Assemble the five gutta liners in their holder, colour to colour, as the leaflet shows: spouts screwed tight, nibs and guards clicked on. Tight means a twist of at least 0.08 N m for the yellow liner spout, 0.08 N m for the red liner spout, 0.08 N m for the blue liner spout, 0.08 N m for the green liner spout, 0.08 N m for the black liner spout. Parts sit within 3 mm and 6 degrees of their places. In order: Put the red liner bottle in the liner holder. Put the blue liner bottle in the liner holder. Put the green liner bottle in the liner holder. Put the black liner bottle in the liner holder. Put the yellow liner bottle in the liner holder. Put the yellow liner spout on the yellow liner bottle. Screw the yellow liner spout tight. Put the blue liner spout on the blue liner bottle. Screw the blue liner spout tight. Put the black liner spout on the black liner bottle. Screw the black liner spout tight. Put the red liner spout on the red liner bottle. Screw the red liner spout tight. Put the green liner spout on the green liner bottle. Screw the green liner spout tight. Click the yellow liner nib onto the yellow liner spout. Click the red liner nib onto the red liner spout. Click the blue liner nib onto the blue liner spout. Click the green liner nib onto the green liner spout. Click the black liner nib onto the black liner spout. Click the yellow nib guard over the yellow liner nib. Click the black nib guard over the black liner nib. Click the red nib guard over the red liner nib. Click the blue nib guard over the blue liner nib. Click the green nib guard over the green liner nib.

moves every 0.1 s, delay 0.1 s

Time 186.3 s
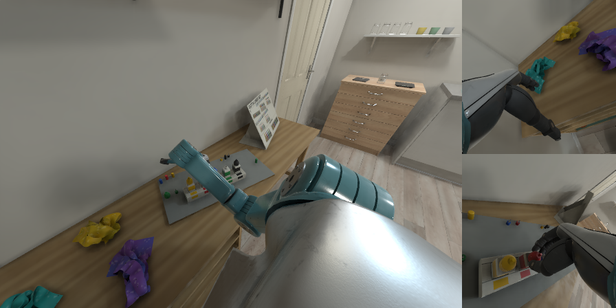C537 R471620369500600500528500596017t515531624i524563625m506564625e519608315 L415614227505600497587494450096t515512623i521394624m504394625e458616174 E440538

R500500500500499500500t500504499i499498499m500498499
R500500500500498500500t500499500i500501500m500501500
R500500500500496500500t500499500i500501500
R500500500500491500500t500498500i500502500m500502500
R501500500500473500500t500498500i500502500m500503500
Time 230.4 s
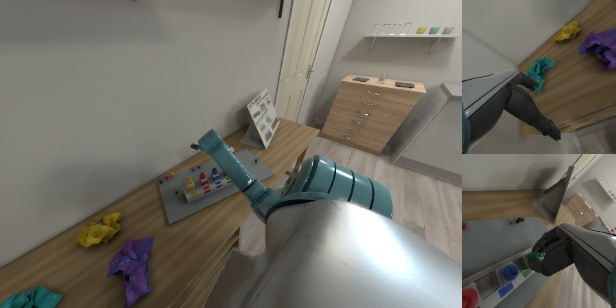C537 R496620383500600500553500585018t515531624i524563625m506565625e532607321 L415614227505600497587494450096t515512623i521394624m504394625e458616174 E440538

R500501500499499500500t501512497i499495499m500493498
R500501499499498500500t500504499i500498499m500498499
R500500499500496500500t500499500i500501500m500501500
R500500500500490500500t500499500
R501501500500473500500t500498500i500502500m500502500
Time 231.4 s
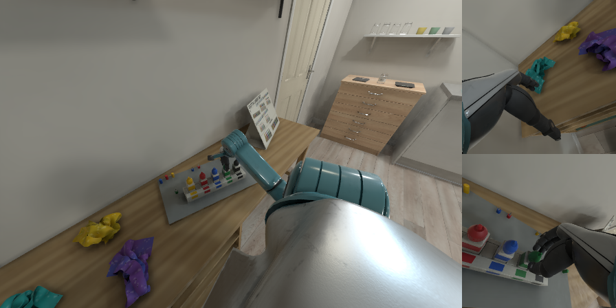C537 R496621383501600500468501595027t515526624i524568625m506569625e552605319 L415614227505600497587494450096t515512623i521394624m504394625e458616174 E440538

R501499501500443501500
R501499501500443501500e519474521
R500499502499444501500i500501501
R500499502499444501500t500499501
R500499502500443501500e486473533
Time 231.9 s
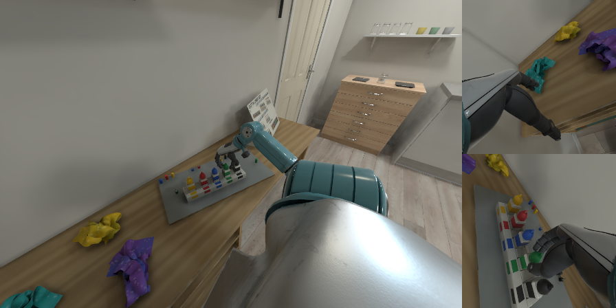C537 R496620383501600500403501523030t515525624i524569625m506570625e565592328 L415614227505600497587494450096t515512623i521394624m504394625e458616174 E440538

R500499501500443501500
R500499501500443500500
R500499501500448500500t501504500i500495500m500497500
R501499501500467500500t501507500i500493500m500491500
Ri500493500m500489500
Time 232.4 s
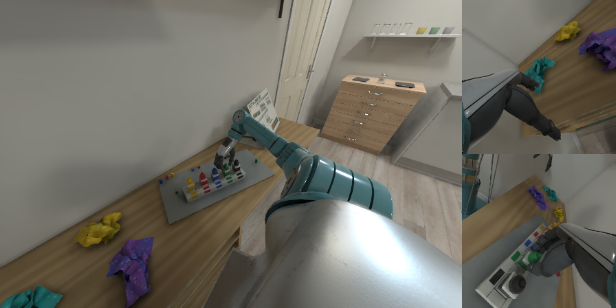C537 R496620384500600500426500433027t515526625i524568626m506568625e553578344 L415614227505600497587494450096t515512623i521394624m504394625e458616174 E440538

Rt500506500i500493500m500494500
R500500500500502500500t500504499i500497499m500499499
R499501501500504500500t501512496i499495498m500497497
R500501500500509500500t501519494i499493497m500493496
R500501499500526500500t501514496i499494498m500494498
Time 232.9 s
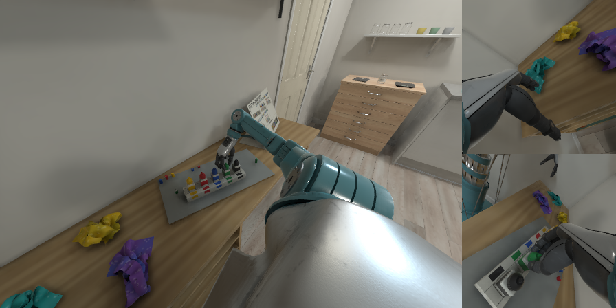C537 R496620384500600500426500433018t515529625i524563626m506563625e550577346 L415614227505600497587494450096t515512623i521394624m504394625e458616174 E440538

R500500499500543500500i499493498m500494498e532518477
R501500499500552500500
R501500500500554500500t502515496i498492498m499492497
R500500500500554500500t502517494i498491497e520524468
R500501499500553501500t503518494m499491496
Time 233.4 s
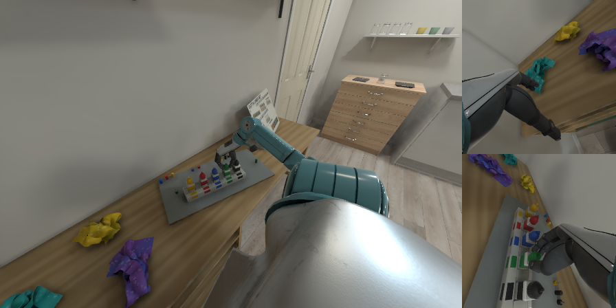C537 R496620384501600500400501506018t515530624i524562626m506563625e564586335 L415614227505600497587494450096t515512623i521394624m504394625e458616174 E440538

R499501499500553501500
R499500499500554500500e491524479
R499500499500554500500
R499501499500554500500
R499501500500554500500
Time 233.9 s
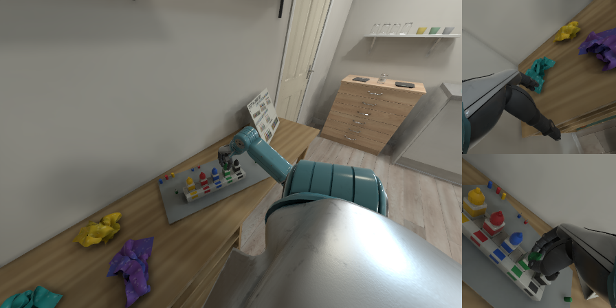C537 R496620383500600500448500585017t516531624i524562626m505563625e564598322 L415614227505600497587494450096t515512623i521394624m504394625e458616174 E440538

R498500500500554499500
R498500500499554499500
R498500500499552499500
R499500499500540499500
R499500499500526499500e463505496
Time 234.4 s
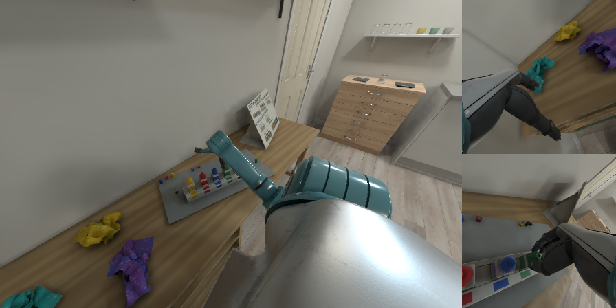C537 R496620384499600500531501595017t516531624i524562626m505563625e542605322 L415614227505600497587494450096t515512623i521394624m504394625e458616174 E440538

R499501499499513499500
Rt501515495m501493497
Rt500513496i499492498m501494498
R500500500t500512497i499493498m500495498
R500500500500500500500
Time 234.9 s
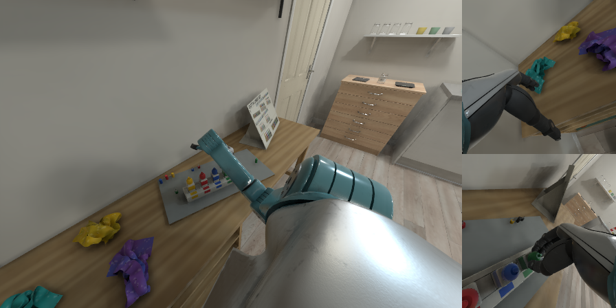C537 R496620383500600500553500585018t515530624i524562626m507563625e532606321 L415614227505600497587494450096t515512623i521394624m504394625e458616174 E440538

Rt501511497i498494498
R500500500500499500500t501505499i499497499m500498499
R500500500500498500500t501500500i500501500m501500500
R500500500500496500500t500499500m501501500
R500500500500494500500t500498500i500502500m500502500
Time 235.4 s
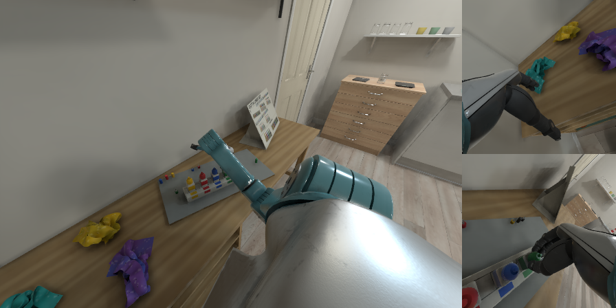C537 R496620383500600500551500586020t516529625i524563626m506564625e532607321 L415614227505600497587494450096t515512623i521394624m504394625e458616174 E440538

R500500500500479500500t500498500i500502500m500502500
R501500500500460500500t500496500i500504500m500504500
R502500500500448500500t500496500i500505500m500505500
R501500500500444500500
R500500500500443501500t500499500m500502500
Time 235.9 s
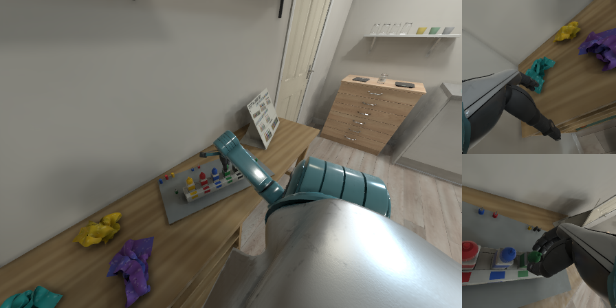C537 R496621383501600500494500600029t515524625i524568626m507569625e545606319 L415614227505600497587494450096t515512623i521394624m504394625e458616174 E440538

R501499500500443501500
R501499500500443501500
R501499501500443501500e522474519
R500500502499443501500
R500500502499444501500
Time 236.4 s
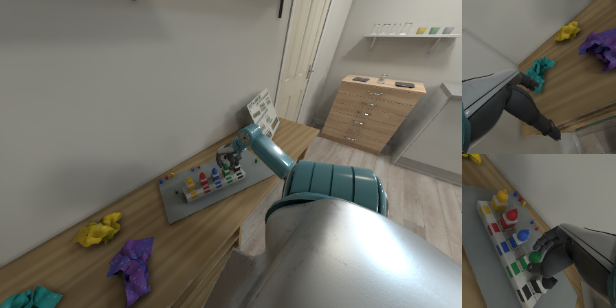C537 R496621383501600500412501547031t515524625i524570626m507570625e564596324 L415614227505600497587494450096t515512623i521394624m504394625e458616174 E440538

R500499501500444501500e488474532
R500499501500443501500
R500499501500443500500
R501499502500445500500t500502500i500498500m500499500
R501499501500460500500t500506500i500494500m500495500
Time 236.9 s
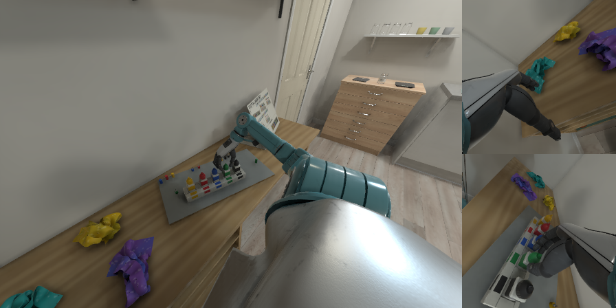C537 R496621384500600500413501450031t515524625i524570626m507570625e557582341 L415614227505600497587494450096t515512623i521394624m504394625e458616174 E440538

R500499501500482500500
Rt500506500i500494500m500495500
R500500500500501500500t500502499i499498499m500499499
R500500500500504500500t501509497i499495498m500496498
R500500500500507500500t501516495i498492497m499494497
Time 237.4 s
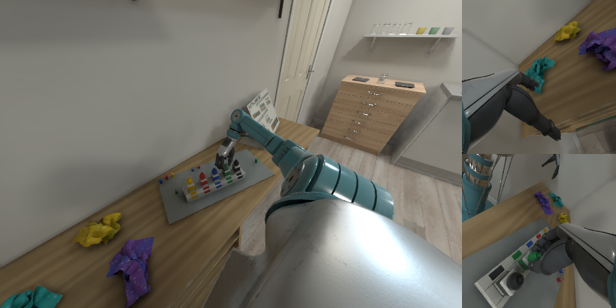C537 R496620384500600500428500430021t515529625i524564626m507565625e549577346 L415614227505600497587494450096t515512623i521394624m504394625e458616174 E440538

R500500500500520500500t502519494i499491497m499492497
R500501500500538500500i499491497e530517480
R501501499500550500500i499490497m500492497
R501500499500554500500
R500500499500554500500e523524467
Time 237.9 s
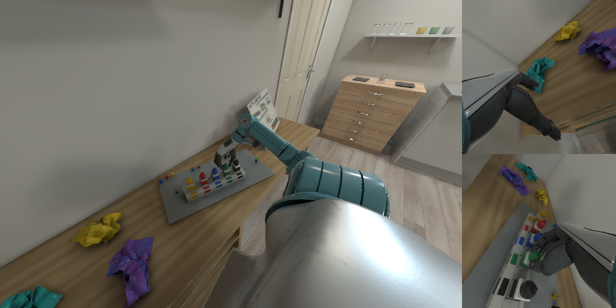C537 R496620384501600500402501481017t515531624i524563625m506565624e560583339 L415613227505600497587494450096t515512623i521394624m504394625e458616174 E440538

R500500499500554500500
R500500499500554500500e504524472
R499500499500554501500
R499500500500554500500
R499500500500554500500
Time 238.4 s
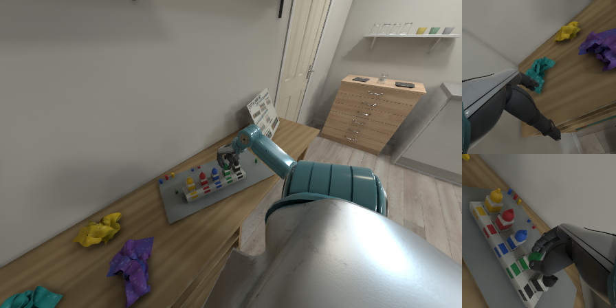C537 R496621383500600500428500570017t514531624i525563625m506565624e566595324 L415614227505600497587494450096t515512623i521394624m504394625e458616174 E440538

R499500500500554500500
R499501500500554500500
R499501500500554499500t507517495
R499500500500554499500
R499500500500544499500
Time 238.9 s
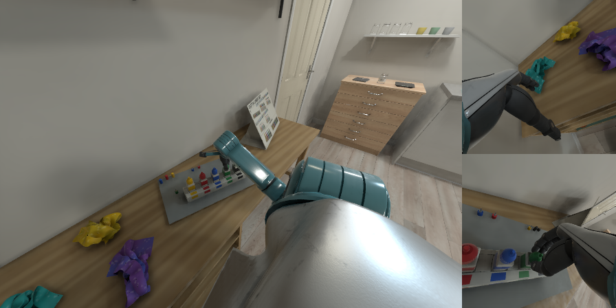C537 R496621383499600500516500599016t509532623i525561624m507566625e549604322 L415614227505600497587494450096t515512623i521394624m504394625e458616174 E440538

R500500500500531499500t512517495i498495499m499489496e461505498
R501500499500517499500m499486496
Rt506514495i499499500m499486495
Rt499508497m499490497e496501498
Rt497504499i500501500
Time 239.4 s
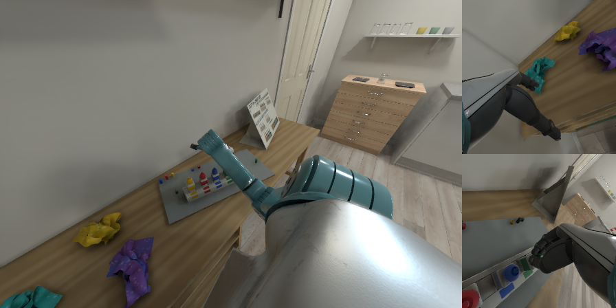C537 R496620383500600500553500585007t521539622i523556623m507566625e533606321 L415614227505600497587494450096t515512623i521394624m504394625e458616174 E440538

R501501499499500500500t496504499i501500500m500492498
Rt496503499i500501500m500493498
Rt498503499m500495499
R500502499t500501500i499500500m499499500
R500503499t501500500m499501500
Rt500499500i500501500m499501500
Rt500498499i500502500m500502499
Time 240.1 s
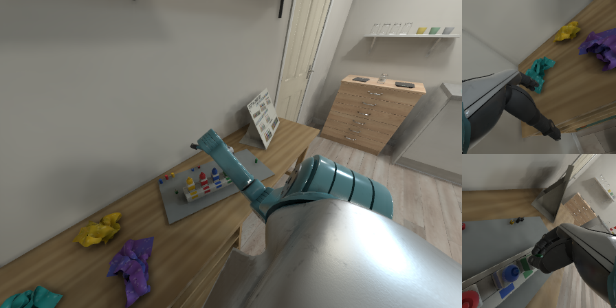C537 R495620384500600500554500584009t521538623i522556623m506567626e532606321 L415614227505600497587494450096t515512623i521394624m504394625e458616174 E440538

Rt499497500i500503500m500502499
Rt498491501i501509501m500505499
Rt496490502i501512502
Rt496491502i501513502m500502501
Rt497494501m500499500
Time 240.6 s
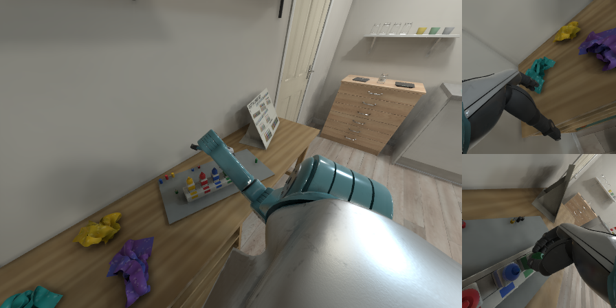C537 R496621383500600500553500585023t519530623i523565624m506572625e532606321 L415614227505600497587494450096t515512623i521394624m504394625e458616174 E440538

Rt498497500i500502500m500497500
Ri500498500
Rt499499500
R500499500
R499493500e489502495
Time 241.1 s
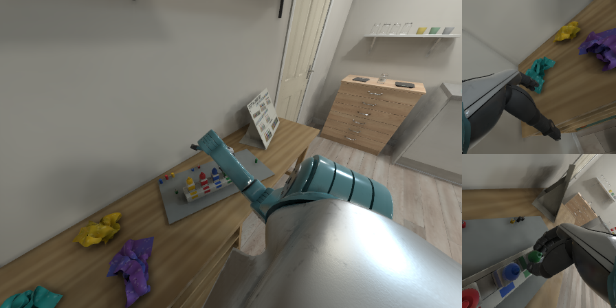C537 R496621383500600499553500585030t516525624i524570625m506570625e532606321 L415614227505600497587494450096t515512623i521394624m504394625e458616174 E440538

R498485499500499500500e476504490
R494478495500493500500e474504490
R488475492500485499500e478502493
R481479489500478499500e481503490
R474487486500474500500e481504485
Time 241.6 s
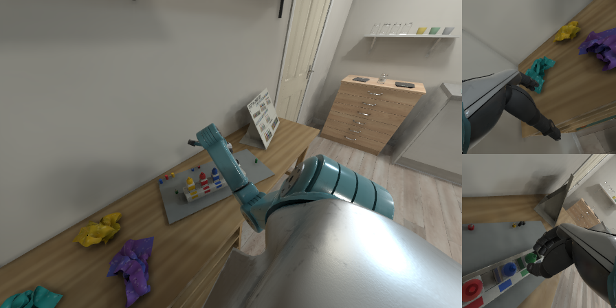C537 R493613382500600499544501590031t516524624i524569625m506570625e523608317 L415614227505600497587494450096t515512623i521394624m504394625e458616174 E440538

R471495483500473500500e489505485
R470500483500473500500
R470503483500473500500
R470503482500473500500
R470503482500473501500
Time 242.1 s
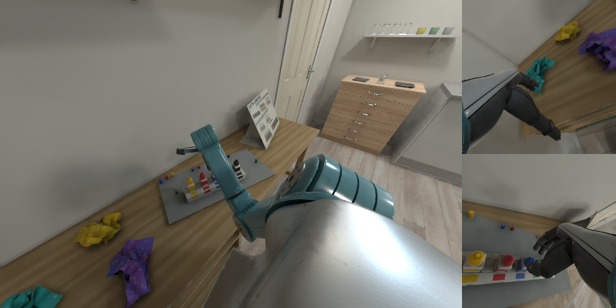C537 R478610373501600500497500600031t516524624i524569625m506570625e518610312 L415614227505600497587494450096t515512623i521394624m504394625e458616174 E440538

R470503482500473501500
R470503483500473500500
R471503483500474500500
R477502487499479501500
R484502490499485501500
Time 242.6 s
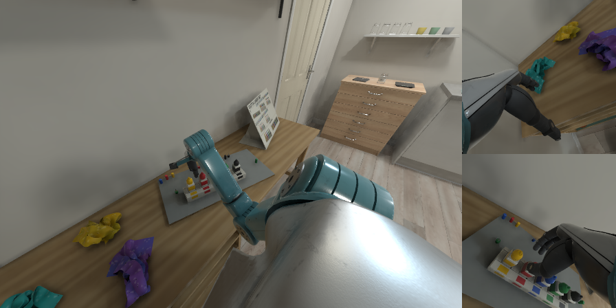C537 R463612364501600501451500587031t516524624i524569625m506570625e518610310 L415614227505600497587494450096t515512623i521394624m504394625e458616174 E440538

R491501495500492500500
R496500498500496500500
hold
hold
hold
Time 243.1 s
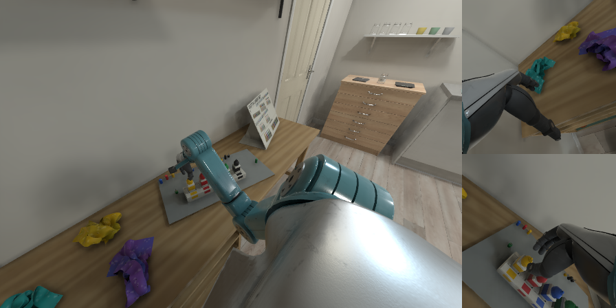C537 R458612361501600500438500579031t516524624i524569625m506570625e518610311 L415614227505600497587494450096t515512623i521394624m504394625e458616174 E440538

hold
hold
R500506500
R500511500
R500515500
R500516501
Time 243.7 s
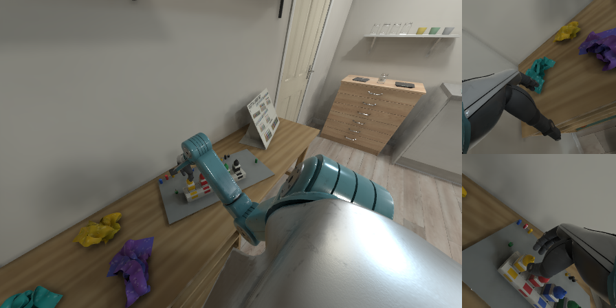C537 R458615361500600500438500579031t516524624i524569625m506570625e519611310 L415614227505600497587494450096t515512623i521394624m504394625e458616174 E440538

R499515501
R500512500
R500507500
R500503500
hold
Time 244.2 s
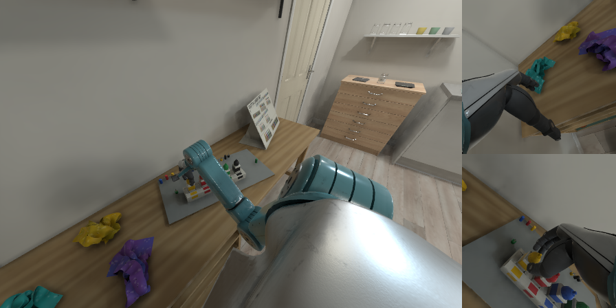C537 R458621362500600500438500579031t516524624i524569625m506570625e521612307 L415614227505600497587494450096t515512623i521394624m504394625e458616174 E440538

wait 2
R500500500500499500500
R500500500500498500500
R500500501500496500500
R500500500500493500500
R500500500500490500500
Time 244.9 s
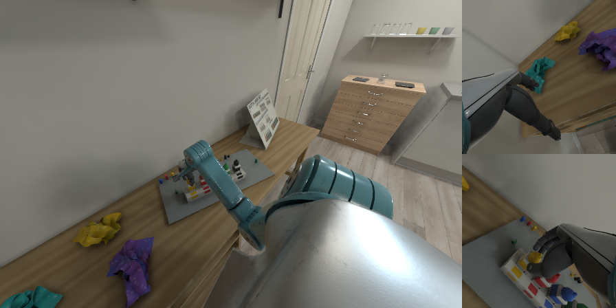C537 R458621362500600500437500577031t516524624i524569625m506570625e522612308 L415614227505600497587494450096t515512623i521394624m504394625e458616174 E440538

R500500500500488500500t500502500i500498500m500498500
Rt500504500i500495500m500496500
hold
Rt499504500i500495500m500496500
R500500500500502500500t499503500m500496500
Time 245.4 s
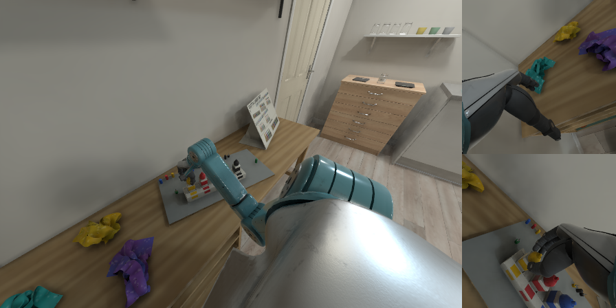C537 R458621362501600500426500567024t516527624i524566625m506567625e524611310 L415614227505600497587494450096t515512623i521394624m504394625e458616174 E440538

R500500500500504500500t500503500m500496500
R500500500500508500500t501504499i500498499m500499499
R500501500500522500500t501509497i499496498m500498498e491502493
R499501499500537500500t502513496i499494498m500496498e488501495
R499500499500545500500m500495498e485497501
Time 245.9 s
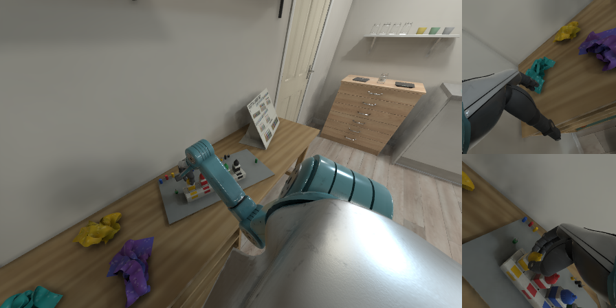C537 R458621362501600500438501578020t515529624i524563625m506565625e522612308 L415614227505600497587494450096t515512623i521394624m504394625e458616174 E440538

R499500500500545500500m500493498e484494507
R500500501501536500500
R500500500501525500500t507511497m500492497
R500500500500513500500t508514497i499495499m499491497
Rt506515496m499489496
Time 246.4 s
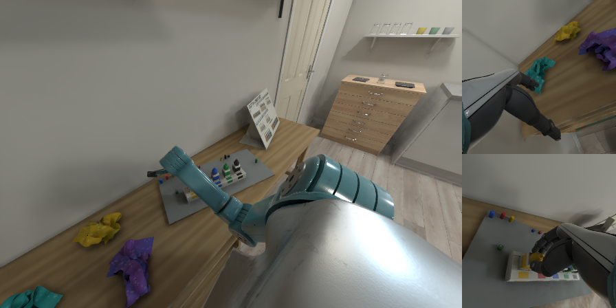C537 R458621361500600500500500600017t513531623i524560624m507566625e514610308 L415614227505600497587494450096t515512623i521394624m504394625e458616174 E440538

R501500500t506516495i499496499
hold
Rt506515495
Rt503508498i499498499m500494498
R501501500t499500500i501500500m500499500
R501502500t500499500i500501500m500501500
Rt500498500i500502500m500502500
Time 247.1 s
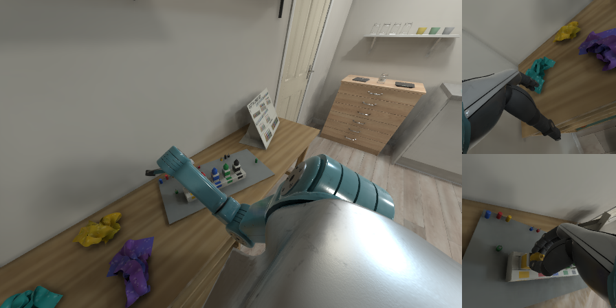C537 R458621361500600500503500600018t513531624i524560624m507567625e513610308 L415614227505600497587494450096t515512623i521394624m504394625e458616174 E440538

Rt501498500i500503500m500502500
Rt501497500i500503500m500503500
Ri500504500m500503500
Rt500498500
R499496500m500501500
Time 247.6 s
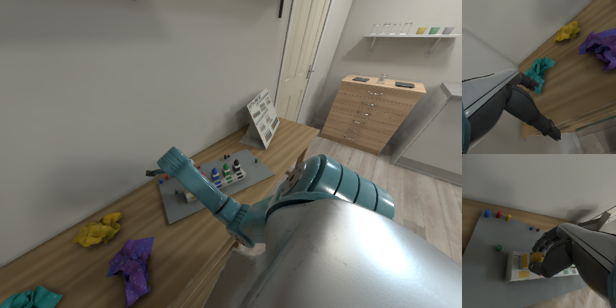C537 R458621361500600500503500600025t514527624i524564624m507571625e513610308 L415614227505600497587494450096t515512623i521394624m504394625e458616174 E440538

R499488500t500499500m500498500
R501477502500499500500t501498501i500503501m500498500e495493512
R503467506500496500500
R508468516500492500500t502502501i500500501m500496500
R515483530500489500500t501504499m500498499
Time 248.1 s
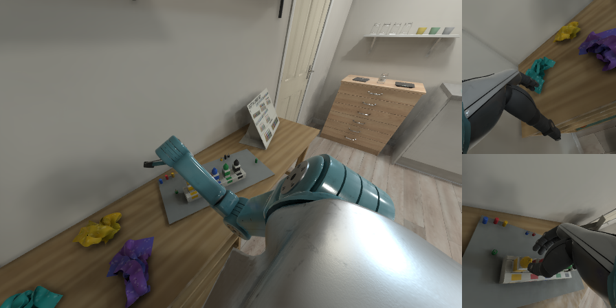C537 R459611363500600500499500600028t514525624i524568625m507569625e511607312 L415614227505600497587494450096t515512623i521394624m504394625e458616174 E440538

R521500540500487500500t501502500i500499500m500498500
R523512544500485500500i500499500m500499500
R523518544500485500500
R523520544500486500500m500499500
R523521544500486501500
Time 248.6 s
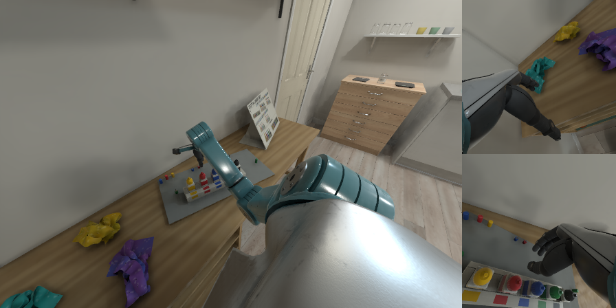C537 R469614384501600499475501597024t515527624i524566625m507567625e521605322 L415614227505600497587494450096t515512623i521394624m504394625e458616174 E440538

R523521544500486501500
R523521544501485500500
R523521544501485500500
R522520542501486501500
R521518540501487501500
